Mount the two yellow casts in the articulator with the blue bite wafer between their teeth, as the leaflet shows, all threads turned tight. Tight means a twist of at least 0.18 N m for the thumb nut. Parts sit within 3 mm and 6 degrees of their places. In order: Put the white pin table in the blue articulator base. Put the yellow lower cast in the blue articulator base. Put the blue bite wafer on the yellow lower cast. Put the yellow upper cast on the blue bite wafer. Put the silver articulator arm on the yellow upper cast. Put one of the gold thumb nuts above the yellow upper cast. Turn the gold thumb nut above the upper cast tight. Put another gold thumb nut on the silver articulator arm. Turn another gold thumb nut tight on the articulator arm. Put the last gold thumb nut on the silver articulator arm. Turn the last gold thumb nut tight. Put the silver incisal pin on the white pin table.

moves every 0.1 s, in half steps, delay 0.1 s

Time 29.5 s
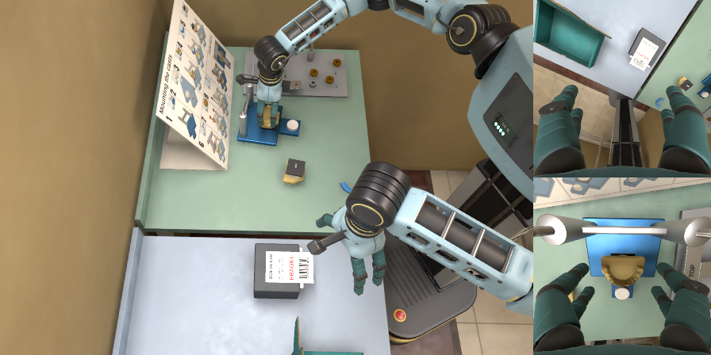C561 R506761448500600500513500599087t519449631i519553631m481552631r481450631e571681481 L539688317500600500456500590111t519566631i519434631m481434631r481566631e607644284

hold
hold
hold
hold
hold
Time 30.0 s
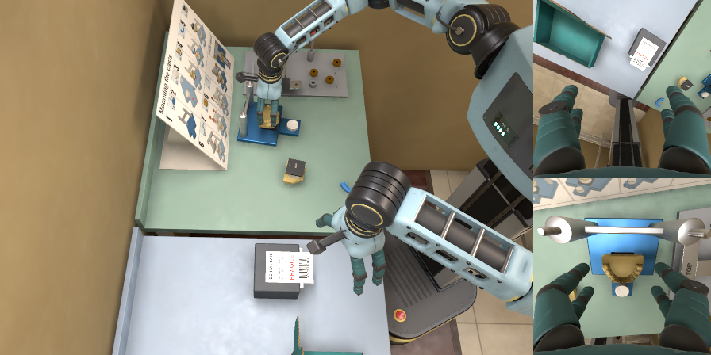C561 R506760448500600500513500599085t519449631i519551631m481551631r481450631e571681481 L538688317500600500456500590111t519566631i519434631m481434631r481566631e607644284

R505490497500474500500t500512500i500489500m500488500r500512500
R511482491500446500500
R532476470500412500500t500512500i500489500m500489500r500512500
R556476448500390500500t500512500i500489500m500489500r500512500
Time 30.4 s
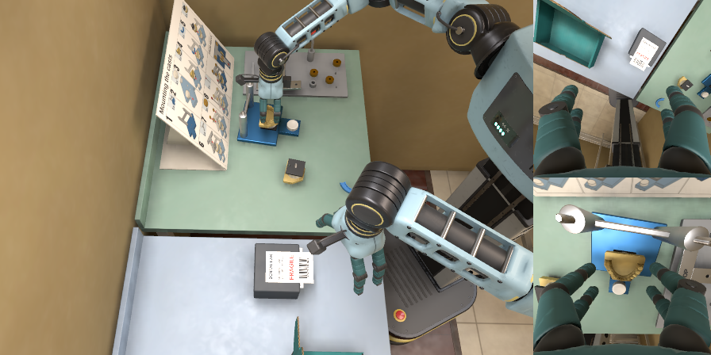C561 R507759447500600500494500600066t519459631i519542631m481542631r481459631e571680481 L538688317500600500456500590111t519566631i519434631m481434631r481566631e607644284

R585484421500380500500t500512500i500488500m500488500r500512500
R605492402500378500500t500512500i500488500m500488500r500512500
R616500393500378500500t500510500i500488500m500488500r500511500
R617504389499376498500t500505500i500494500m500495500r500505500
